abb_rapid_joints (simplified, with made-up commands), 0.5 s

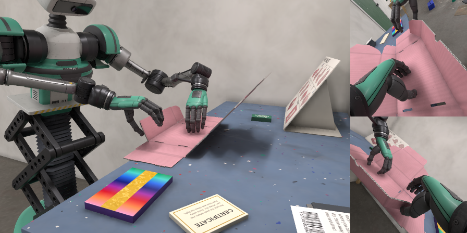R joints 96 49 -103 117 5 -32 83, 563 -12 845, 42 31 -85, 69 51 52, 52, tips 15 13 125, 21 79 126, 4 79 125, -12 80 122, -27 82 109. L joints 53 40 -29 87 76 -80 -44, 578 201 798, 2 0 -100, -40 92 0, 51, tips 15 -14 125, 21 -80 125, 4 -79 125, -12 -80 122, -28 -82 109. Torso joints 168. Base. Camera 1110 -617 1089, -58 78 -25, 80 60 1
T_ROB_R: MoveAbsJ [95.7,49.1,-103.3,116.6,5.1,-32.5,82.6], v10, fine, tool0;
T_ROB_R: g_MoveTo 51.8;
T_ROB_R: Set_thumb [15.2,12.5,124.7];
T_ROB_R: Set_index [20.7,79.3,125.6];
T_ROB_R: Set_middle [4.0,79.4,125.3];
T_ROB_R: Set_ring [-12.4,80.3,121.7];
T_ROB_R: Set_little [-27.5,81.6,109.4];
T_ROB_L: MoveAbsJ [52.6,39.6,-29.1,87.2,76.0,-79.5,-44.3], v10, fine, tool0;
T_ROB_L: g_MoveTo 50.6;
T_ROB_L: Set_thumb [15.1,-13.9,124.6];
T_ROB_L: Set_index [21.0,-79.9,125.4];
T_ROB_L: Set_middle [4.4,-79.2,125.0];
T_ROB_L: Set_ring [-12.4,-80.3,121.6];
T_ROB_L: Set_little [-27.9,-81.9,109.3];
Set_torso [168.1];
Set_base [0.0,0.0,0.0];

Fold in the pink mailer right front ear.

T_ROB_R: MoveAbsJ [110.3,30.2,-110.4,106.9,36.4,-41.9,75.7], v200, fine, tool0;
T_ROB_R: g_MoveTo 48.8;
T_ROB_R: Set_thumb [14.8,15.4,123.7];
T_ROB_R: Set_index [20.7,79.2,125.6];
T_ROB_R: Set_middle [4.2,79.8,125.7];
T_ROB_R: Set_ring [-12.5,80.1,121.7];
T_ROB_L: MoveAbsJ [51.3,39.1,-29.3,85.7,76.1,-78.3,-46.1], v20, fine, tool0;
T_ROB_L: g_MoveTo 49.9;
T_ROB_L: Set_thumb [14.1,-15.8,124.6];
T_ROB_L: Set_index [21.8,-82.2,125.7];
T_ROB_L: Set_ring [-12.4,-79.8,121.6];
T_ROB_L: Set_little [-27.9,-81.7,109.4];
Set_base [0.0,-0.1,0.0];
